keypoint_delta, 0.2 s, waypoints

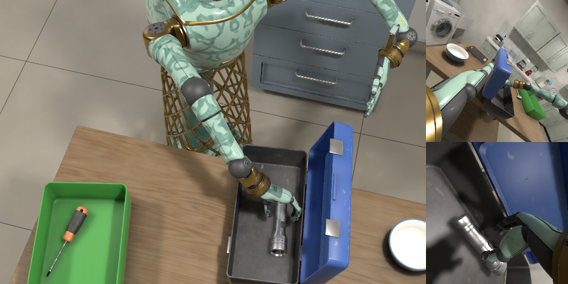R 162 1615 713, 8 95 -32, 98 -13 -13, 48, tips 12 9 104, 18 70 105, 3 69 106. L 345 1433 1000, -98 8 -19, -20 -24 95, 24, tips 47 -87 63, 22 -119 84, 3 -129 86. Camera 1676, -1 87 50, 100 1 0

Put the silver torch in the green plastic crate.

R500530490509499499492501501t500505500i500495500m500495500 L500500499499499505501501497t499500500i500498497m500500499
